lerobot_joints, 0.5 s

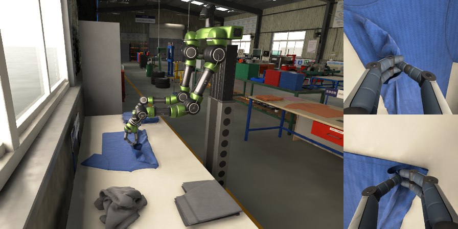R joints 16 2 87 24 -55 141, 525 -309 61, 0 0 -100, -97 -26 0, 0, tips 0 -6 141, 12 6 144, -12 5 144. L joints -2 17 75 13 -53 160, 638 180 107, 0 0 -100, 95 -31 0, 0, tips 0 -1 140, 12 -2 143, -12 -2 143. Torso joints 766. Base. Camera 812 1627 746, -29 -91 -28, -96 29 3
{"right_j1.pos": 15.7, "right_j2.pos": 1.5, "right_j3.pos": 86.7, "right_j4.pos": 23.6, "right_j5.pos": -54.7, "right_j6.pos": 141.3, "right_grip.pos": 0, "right_thumb_x.pos": 0.0, "right_thumb_y.pos": -6.0, "right_thumb_z.pos": 141.2, "right_index_x.pos": 11.5, "right_index_y.pos": 6.0, "right_index_z.pos": 143.6, "right_middle_x.pos": -11.5, "right_middle_y.pos": 5.5, "right_middle_z.pos": 143.6, "left_j1.pos": -2.1, "left_j2.pos": 16.8, "left_j3.pos": 74.7, "left_j4.pos": 13.0, "left_j5.pos": -53.1, "left_j6.pos": 159.6, "left_grip.pos": 0, "left_thumb_x.pos": 0.0, "left_thumb_y.pos": -0.9, "left_thumb_z.pos": 139.5, "left_index_x.pos": 11.5, "left_index_y.pos": -1.6, "left_index_z.pos": 143.1, "left_middle_x.pos": -11.5, "left_middle_y.pos": -2.4, "left_middle_z.pos": 143.2, "t1.pos": 765.6, "forward.pos": 0.0, "left.pos": 0.0, "turn_left.pos": 0.0}

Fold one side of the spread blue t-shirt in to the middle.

{"right_j1.pos": 16.9, "right_j2.pos": -4.5, "right_j3.pos": 99.6, "right_j4.pos": 22.6, "right_j5.pos": -61.6, "right_j6.pos": 143.3, "right_grip.pos": 0, "right_thumb_x.pos": 0.0, "right_thumb_y.pos": 14.1, "right_thumb_z.pos": 128.7, "right_index_x.pos": 11.5, "right_index_y.pos": -11.0, "right_index_z.pos": 134.6, "right_middle_x.pos": -11.5, "right_middle_y.pos": -11.7, "right_middle_z.pos": 134.8, "left_j1.pos": -2.2, "left_j2.pos": 4.7, "left_j3.pos": 104.5, "left_j4.pos": 10.9, "left_j5.pos": -70.6, "left_j6.pos": 163.9, "left_grip.pos": 0, "left_thumb_x.pos": 0.0, "left_thumb_y.pos": -17.3, "left_thumb_z.pos": 129.0, "left_index_x.pos": 11.5, "left_index_y.pos": 14.0, "left_index_z.pos": 134.2, "left_middle_x.pos": -11.5, "left_middle_y.pos": 14.2, "left_middle_z.pos": 134.1, "t1.pos": 765.6, "forward.pos": 0.1, "left.pos": 0.1, "turn_left.pos": 0.0}
